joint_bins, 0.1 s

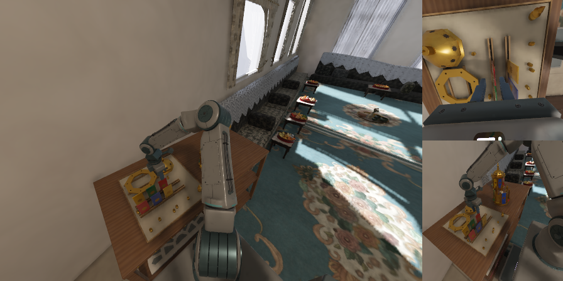R joints -133 -49 -121 109 -52 54 128, 542 -14 153, 0 -1 -100, -100 0 0, 30. Torso joints 531. Base. Camera -13 121 795, 58 -54 -61, -68 -74 1

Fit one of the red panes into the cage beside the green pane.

126 126 125 128 125 125 130 69 128 128 128 128
